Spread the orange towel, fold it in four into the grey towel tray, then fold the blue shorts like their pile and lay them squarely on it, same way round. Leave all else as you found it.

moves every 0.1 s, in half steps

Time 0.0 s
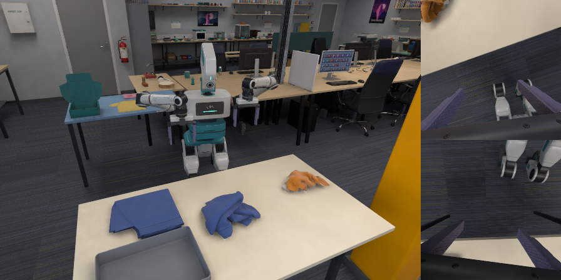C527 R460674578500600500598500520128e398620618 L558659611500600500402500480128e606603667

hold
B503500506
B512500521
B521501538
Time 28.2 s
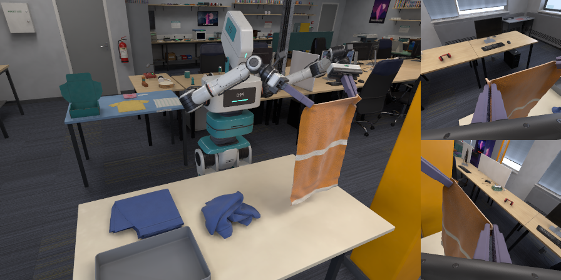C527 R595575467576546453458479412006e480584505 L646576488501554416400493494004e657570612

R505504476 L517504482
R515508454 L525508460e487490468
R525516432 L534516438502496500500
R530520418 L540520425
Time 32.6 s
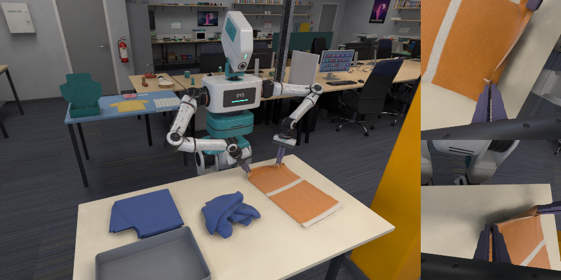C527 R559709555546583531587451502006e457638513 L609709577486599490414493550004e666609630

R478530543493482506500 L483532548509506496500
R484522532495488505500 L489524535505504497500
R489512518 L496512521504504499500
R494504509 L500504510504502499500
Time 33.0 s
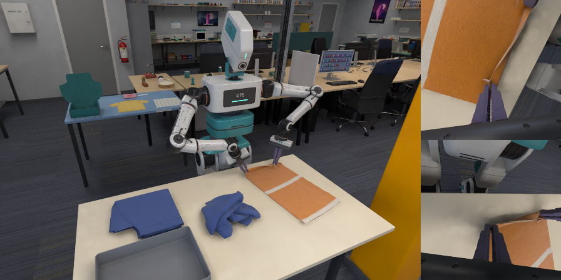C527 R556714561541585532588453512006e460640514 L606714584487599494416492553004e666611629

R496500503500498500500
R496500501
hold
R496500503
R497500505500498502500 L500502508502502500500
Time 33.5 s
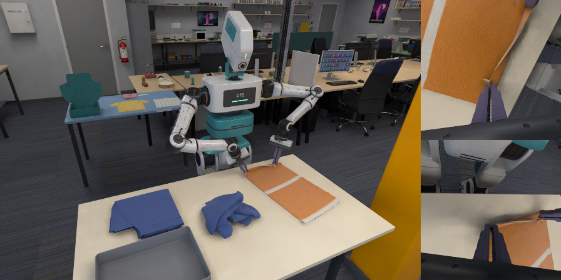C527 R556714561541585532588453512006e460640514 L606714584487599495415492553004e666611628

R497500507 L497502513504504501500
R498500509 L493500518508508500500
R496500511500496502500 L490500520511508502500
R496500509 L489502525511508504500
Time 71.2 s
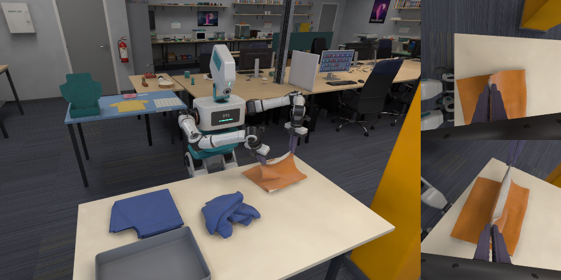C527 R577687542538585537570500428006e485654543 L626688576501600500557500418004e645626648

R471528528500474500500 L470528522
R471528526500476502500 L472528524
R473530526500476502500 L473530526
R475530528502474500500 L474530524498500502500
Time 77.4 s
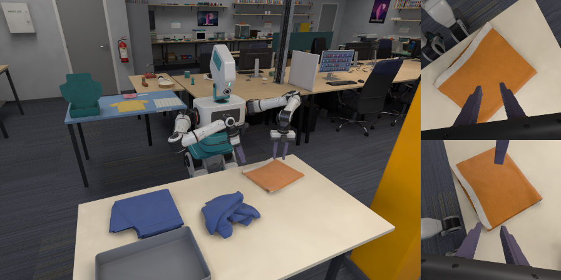C527 R552693561538593498491501400045e458654540 L602690558500600501600500498042e634619627

R503506495501536504500 L483508457500474498500
R504506497501534504497 L481510455498476498500
R504508497500534502500 L480512453498476500500e470498463
R503510495500534502497 L478514451500476500500
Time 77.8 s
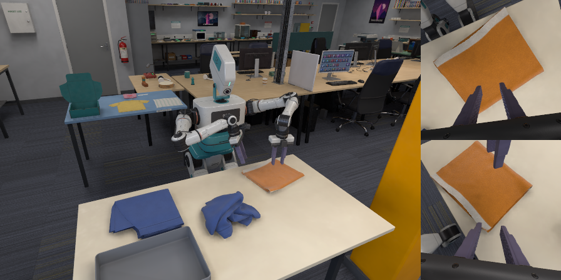C527 R552695560534593489465501406045e462652540 L598692548500600501598500517042e627619618

R503510495503534504500 L478514451500476500500
R505510495503534504500 L475516450498476500500
R505512497500534502500 L475518448498476498500
R507514496500534502500e529490502 L473518448498474498500
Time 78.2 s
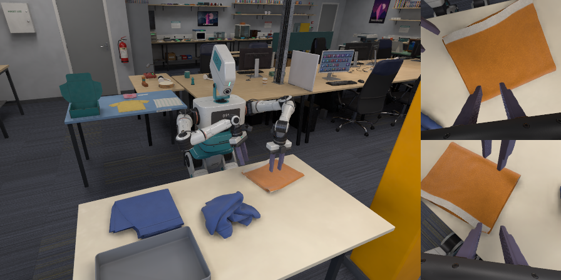C527 R553697559529594483444502417042e468652540 L593695538500600501594499533042e618621608

R507516496501534504500e529492502 L473520448498474500500
R507514496501534504500 L473522446498476500500
R505514497500532502500 L474522450498478498500
R505516497500526502500 L477522458500482498500
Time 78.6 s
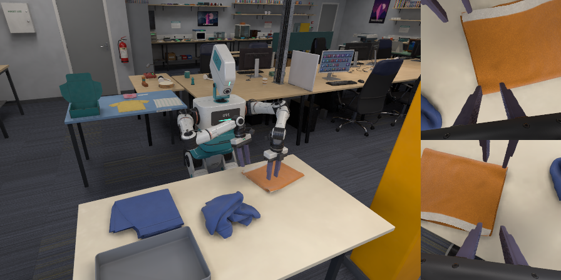C527 R555700558521595477425501434042e475651541 L587700527500600501586499551042e607626598

R505512497500520502500 L483514469498486500500
R504506499500514500500 L487510478498490500500
R502502502 L494506489
R500502500 L497502496
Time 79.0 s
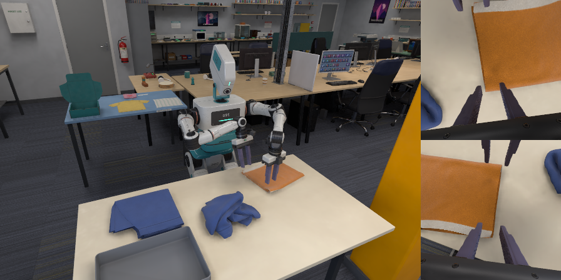C527 R556702558518595475418500443042e478651541 L584703522500600501582500557042e601630594

hold
hold
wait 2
L502500498
hold
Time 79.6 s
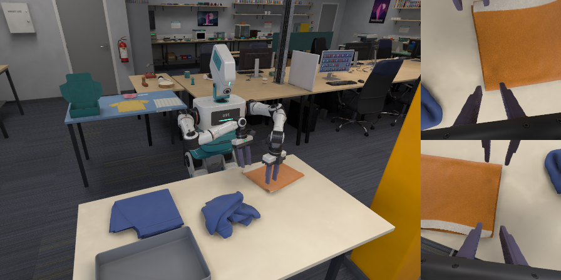C527 R556702558518595475418500442042e478651541 L584703521500600500582500557042e601630594

hold
hold
R500504500502500502500 L498504500
R500510500505500503500 L496510501502500498500
R502518502509500502500 L495518503
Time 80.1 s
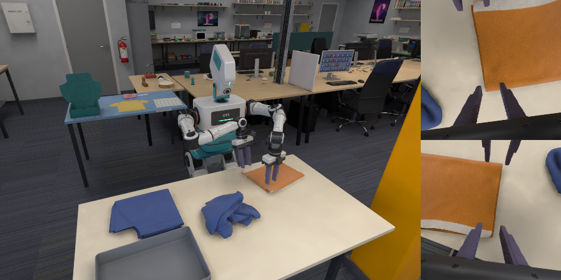C527 R556703558517596476418500442042e478652541 L584703521501600500582499557042e601630594

R502524502511500504500 L493524504502498498500
R500530502513500505500 L493530504504498497500
R500532502515500505500 L491532504504500497500
R500530502513500503500 L493528504501500496500
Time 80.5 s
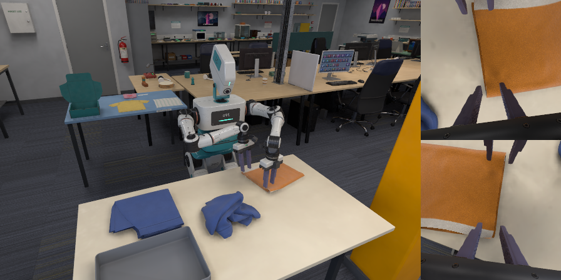C527 R556710558513598486418503443042e478656542 L582710522503600503582496558042e599633593

R502524502511500502500 L493524504
R500518502509500502500 L495520503502500498500
R500512500507500503500 L496514503
R500506500
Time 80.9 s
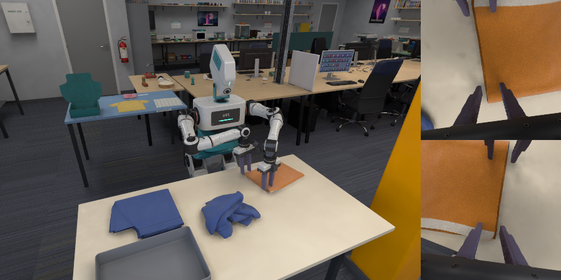C527 R556714559511599493418506443042e477659542 L581714523505600504581494558042e598635592

hold
L500500500
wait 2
R502504500 L500502500
R502506500 L500506500
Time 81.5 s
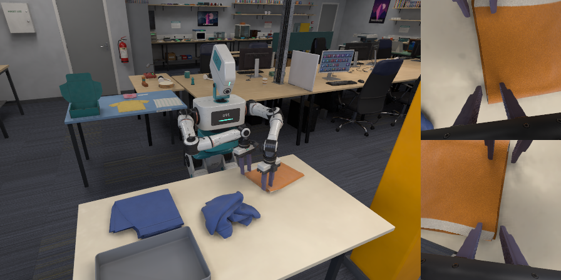C527 R556714559511599493418506443042e477659542 L581714523505600503581494558042e598635592

R500508500 L500508500
R500508500 L500508500
R500506500 L500508500
R500506500 L500508500
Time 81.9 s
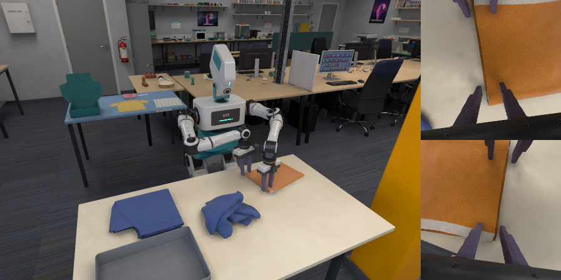C527 R556716559511599493418506443042e477660542 L581716523505600503581494558042e598636592

R500508500 L500506500
R500508500 L500506500
R500506500 L500508500500502500500
R500508500 L500510500
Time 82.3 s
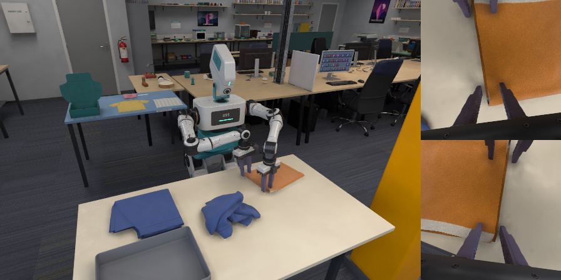C527 R556717559512599493418506443042e477660542 L581717523505600503582494557042e598637592

R500510500 L500512500
R500500500 L500500500
R500500498500500500500 L502500500
hold
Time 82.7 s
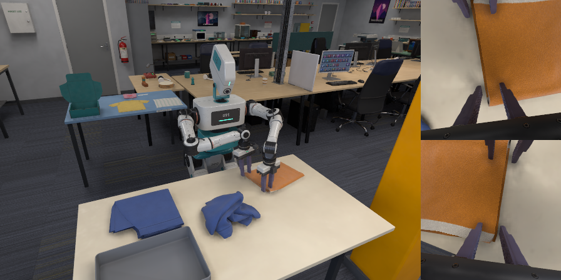C527 R556717559512599494418506443042e477661542 L581717523505600503582494557042e598637592

hold
hold
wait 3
R500504498500500500493 L502504500500500500493
hold
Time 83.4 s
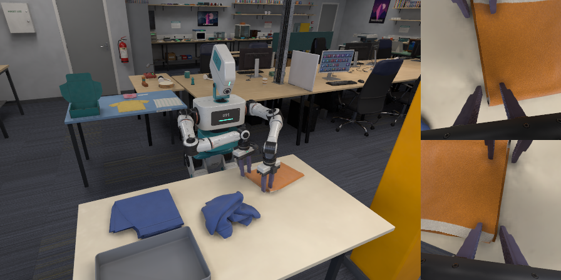C527 R556717559512599494418507443042e477661542 L581717523505600503582494557042e598637592

hold
R500504498
R500506498
L500504498500500500497
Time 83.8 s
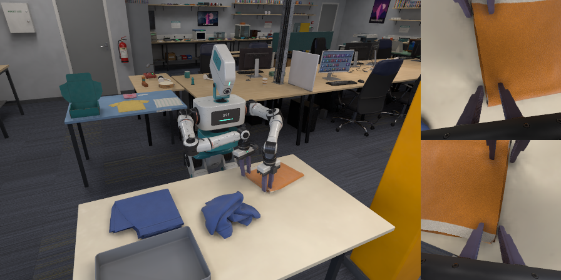C527 R557717559513599494418507443035e476661542 L581717523505600504582494557033e598637592

L500506498
hold
R500504498498500502490 L500506498500500502493
R500506498498500502490
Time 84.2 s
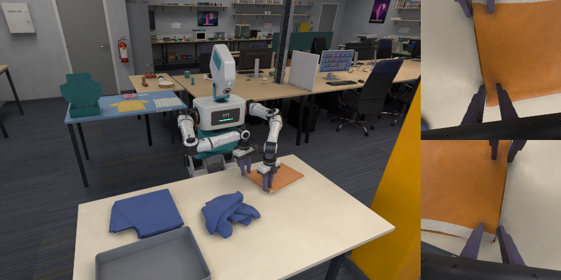C527 R557717559512599494418506443035e477661542 L581717523505600504582493557026e597637591

R500506498498502500490 L498506498
hold
R498506498500500502494 L498504498498500500492
hold
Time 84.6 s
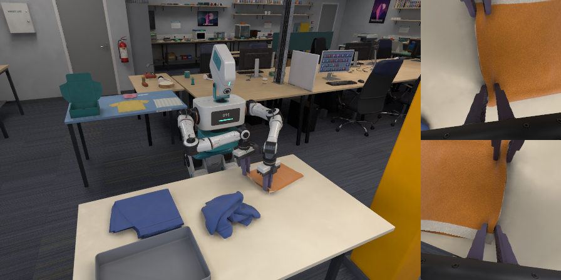C527 R557717559513599494418507443020e477661542 L581717523506600504582493558019e598637591

R498508498500500502492 L500506498500500502493
hold
R497508496498500502493 L498506498500502500493
L498506498498502500493
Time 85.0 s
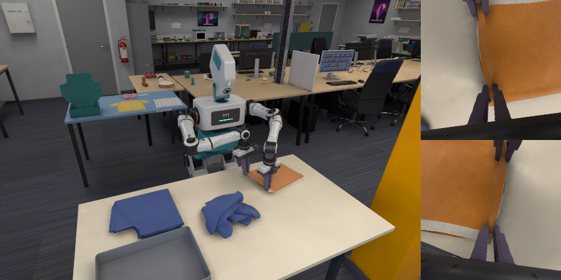C527 R557717559513599493418507443012e477661542 L581717523506600504582493557011e597637591

R498508498500500502494 L500508498498500500494
R498508498500500502494 L500506498500500502494
R497508496500500502494 L500506498500500502494
hold
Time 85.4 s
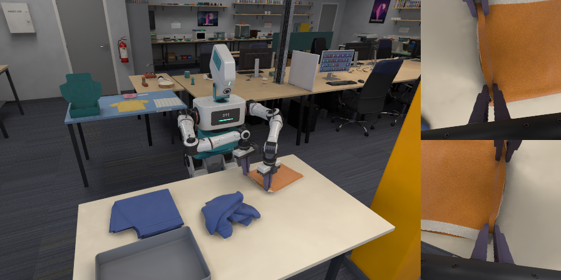C527 R557717559513599494418507443012e477661542 L581717523505600504582494557010e598637591

R498506498
L500506498500500500500
R498508498
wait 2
R500502500 L502500500
